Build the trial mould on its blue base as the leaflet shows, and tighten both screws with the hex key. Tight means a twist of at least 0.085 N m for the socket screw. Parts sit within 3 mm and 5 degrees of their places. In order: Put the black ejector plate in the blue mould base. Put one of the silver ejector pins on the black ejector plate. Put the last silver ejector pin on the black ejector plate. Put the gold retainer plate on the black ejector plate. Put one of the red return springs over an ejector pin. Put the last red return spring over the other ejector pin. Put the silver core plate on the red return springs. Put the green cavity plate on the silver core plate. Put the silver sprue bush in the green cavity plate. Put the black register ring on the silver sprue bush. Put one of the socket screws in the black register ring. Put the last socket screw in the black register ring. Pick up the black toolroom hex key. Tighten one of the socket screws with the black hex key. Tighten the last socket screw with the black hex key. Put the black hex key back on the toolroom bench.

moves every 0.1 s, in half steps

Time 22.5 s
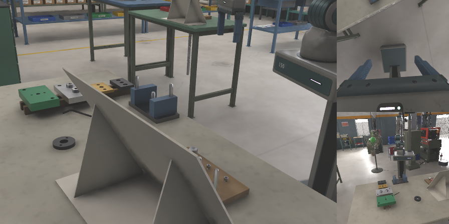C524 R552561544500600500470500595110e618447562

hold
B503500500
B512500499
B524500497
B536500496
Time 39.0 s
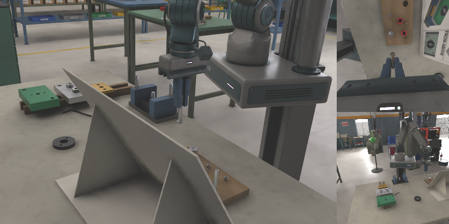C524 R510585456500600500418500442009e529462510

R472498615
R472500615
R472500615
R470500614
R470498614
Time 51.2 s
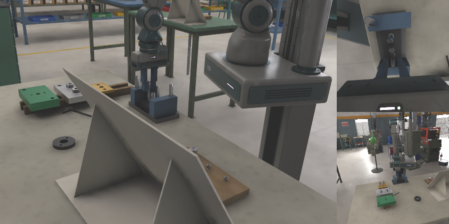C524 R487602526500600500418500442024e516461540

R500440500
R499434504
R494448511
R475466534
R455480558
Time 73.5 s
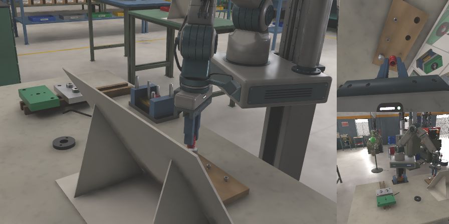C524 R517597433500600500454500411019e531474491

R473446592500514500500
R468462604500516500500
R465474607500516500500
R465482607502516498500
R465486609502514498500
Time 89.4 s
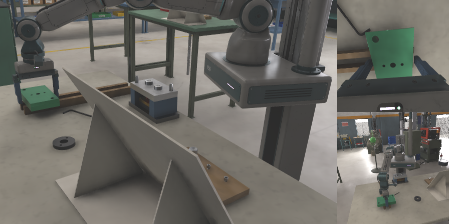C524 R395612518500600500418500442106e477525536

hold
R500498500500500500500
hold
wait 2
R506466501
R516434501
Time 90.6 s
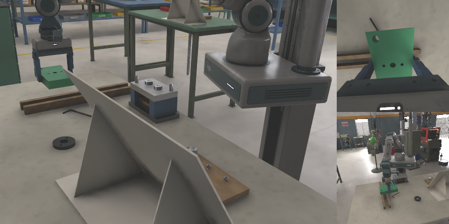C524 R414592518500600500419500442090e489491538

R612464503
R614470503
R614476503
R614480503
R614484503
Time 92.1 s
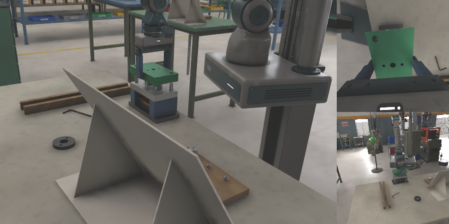C524 R491588521500600500418500442090e530453540

hold
hold
R498498500
R500502500
R500508500
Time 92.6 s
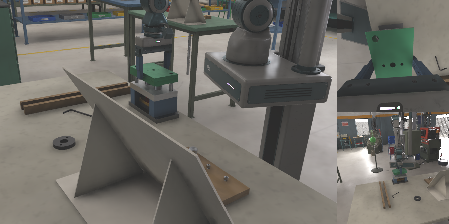C524 R491589521500600500418500442090e529453540

R500512500
R500522500
R502528500
R500522500
R500508500
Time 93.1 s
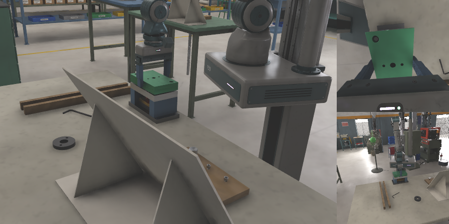C524 R491595521500600500418500442090e523457538

R500498500
R500496500
hold
hold
R500500500500500500514
hold
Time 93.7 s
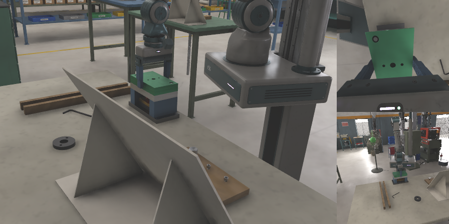C524 R491596521500600500418500442103e523457537

hold
hold
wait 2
R500472500
R501448496
R511448478
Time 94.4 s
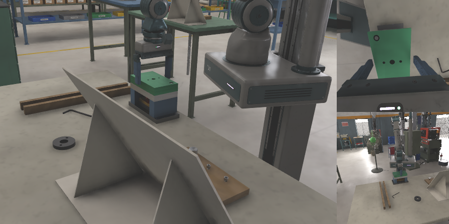C524 R491591520500600500419500442104e528454539

R518470453e537486479
R527486420e525496460
R535494399500500500460
R539498390500500500460
R540502388500500500460
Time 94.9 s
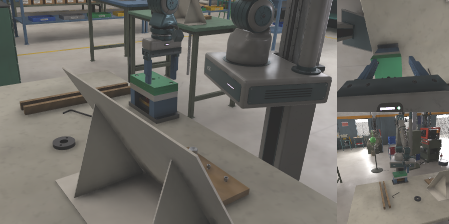C524 R498586500500600500418500442065e534453530

R540504388500500500475
R542506388
R540506388
R539510390
R539516390498500500500
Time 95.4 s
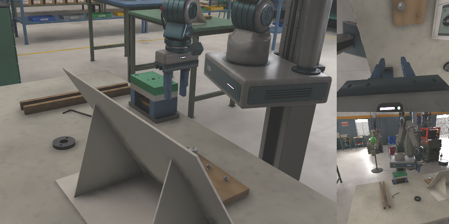C524 R509588471500600501418500442040e535458514

R539520392
R534524405
R529528418
R524538432
R520546441e502540441
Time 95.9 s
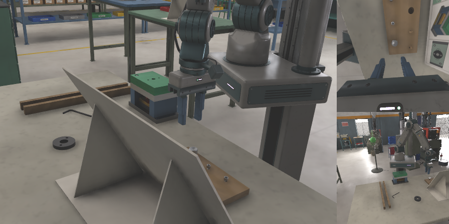C524 R517595447500600500418500442040e535467498

R514556460e499542447
R509558477e495540456
R504538493
R500514498
R500500500
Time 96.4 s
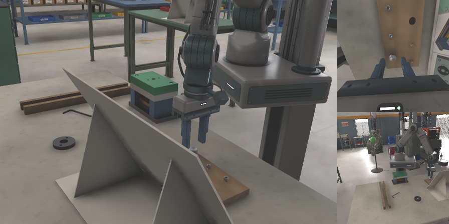C524 R520606441500600500418500442040e535475488

hold
hold
hold
R500520502
R500538502
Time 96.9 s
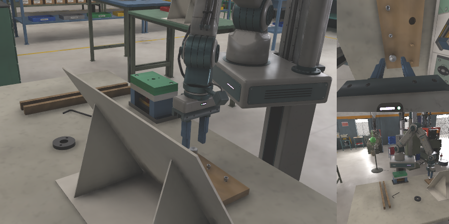C524 R520607441500600500418500442040e534475488

R500534502
R500514500
hold
hold
R498500500500500500460
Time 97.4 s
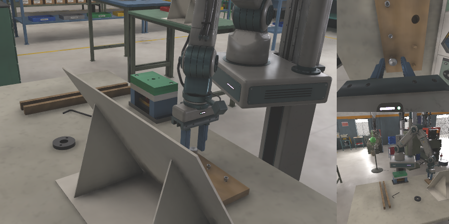C524 R520612441500600500418500442040e533478485

R500500500
hold
hold
hold
hold
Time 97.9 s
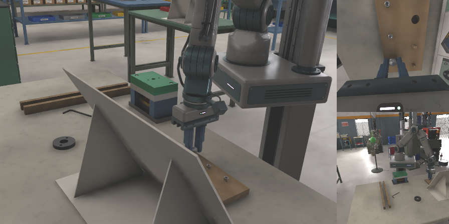C524 R520612441500600500418500442021e533478485

hold
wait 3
R500468500
R499436504
R494412519
R486408536
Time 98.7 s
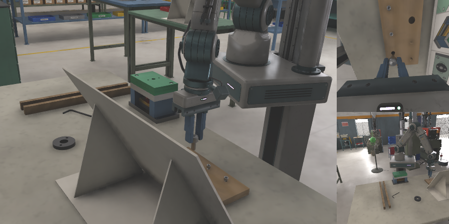C524 R519601442500600500418500442021e535471492

R478416559
R474430578
R469448592
R466460595
R463470599
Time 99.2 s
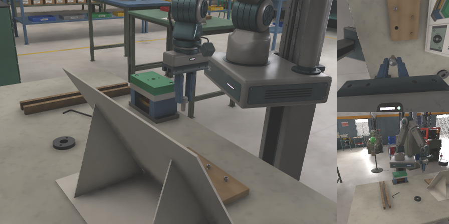C524 R512584462500600500418500442021e537457512

R462476602
R464482605
R464486603
R464490603
R462492604
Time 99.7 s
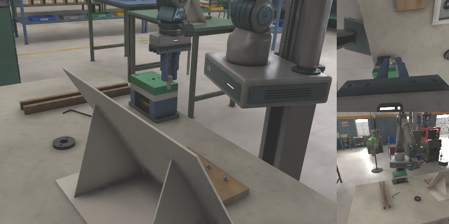C524 R502580489500600500418500442021e539451529

R462494604
R462496604
R464498603
R466502595
R476514568e487504512
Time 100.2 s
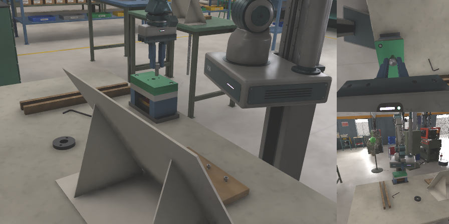C524 R492579515500600499418500442021e539449540

R486524540
R495518515
hold
R502500500
hold
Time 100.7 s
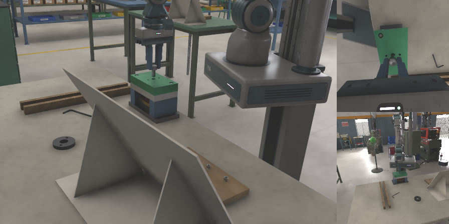C524 R491582521500600500418500442021e536451540

hold
R498504500
R500508500
R500512500
R500516500
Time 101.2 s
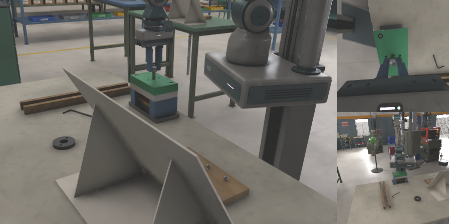C524 R491584521500600500418500442021e535451539

R500526500
R500534500
R500526500
R500514500
hold
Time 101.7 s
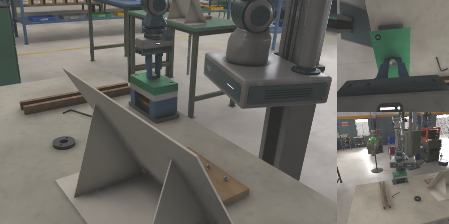C524 R491590521500600500418500442021e529454537

hold
hold
R500500500500500500515
hold
hold
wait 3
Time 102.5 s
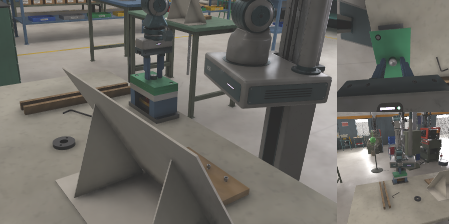C524 R491590521500600500418500442036e529454537

R498484498500498500500
R491468492500496500500
R471470472500490500500
R452482447500482500500
R435496429500476500500
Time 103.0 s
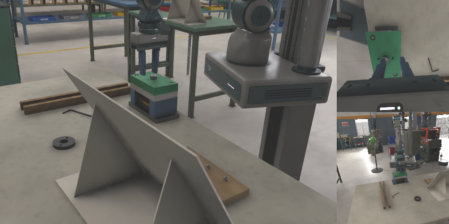C524 R485585515500600500423500436036e530454537

R428500424500474500540
R424504421500472500540
R423506421500472500531
R424508421500472500500
R426510421500474500500
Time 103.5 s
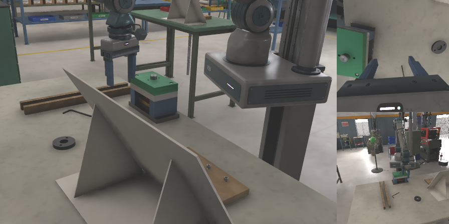C524 R466586494501600500441501419078e516464529

R426514421498474502500
R424518421498474502500
R426522423500472502500
R432526427500474502500
R440530436500478502500
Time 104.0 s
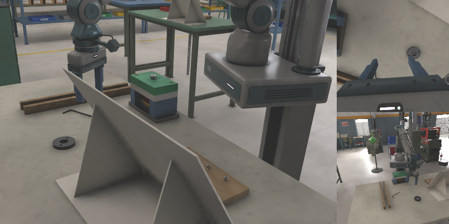C524 R447591474500600500462500407078e501480519

R448532446500480500500e465566462
R454536454500482500500
R458542457498482502500
R465552464498482502500
R471558472500482502500
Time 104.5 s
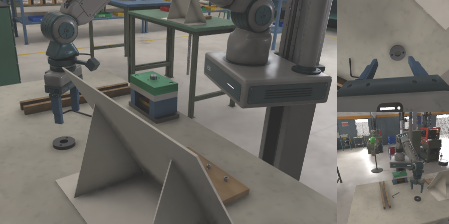C524 R435601461500600500479500402078e493498511

R482564480500484500500
R490560490500486500500
R496536497
hold
R500498500
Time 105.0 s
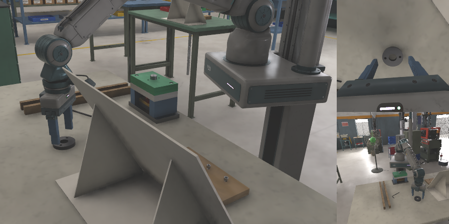C524 R433613458501600500488500401078e489509508

hold
hold
R500500500
R500512500
R502534500500498500500
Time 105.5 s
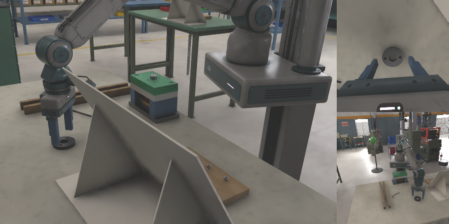C524 R433615458500600500488500401078e489510508

R502540500
R500526500
hold
hold
R500500500500500500469
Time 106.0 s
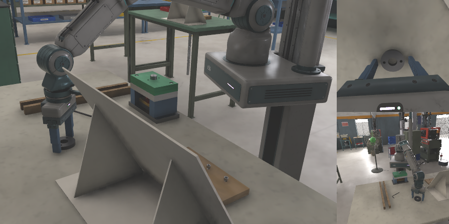C524 R433619458500600500489500401078e488513507

hold
hold
hold
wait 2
R504466503500506500500
R507432508500514500500
